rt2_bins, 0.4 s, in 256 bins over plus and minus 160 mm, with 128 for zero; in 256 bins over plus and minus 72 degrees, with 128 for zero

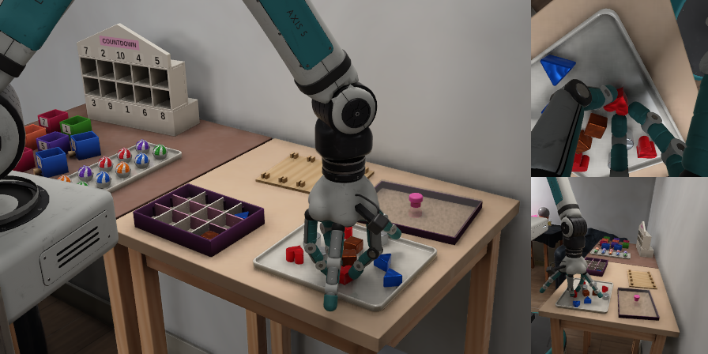R 400 -317 29, 0 0 -100, 8 100 0, 21, tips 0 -17 147, 107 -35 133, 10 14 147, -12 16 146, -109 -35 132. Camera -480 -670 613, 80 43 -42, 46 -89 -4

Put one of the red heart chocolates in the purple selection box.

0 128 128 139 128 128 128 245 128 128 128 126 128 130 128 128 128 128 128 128 130 129 129
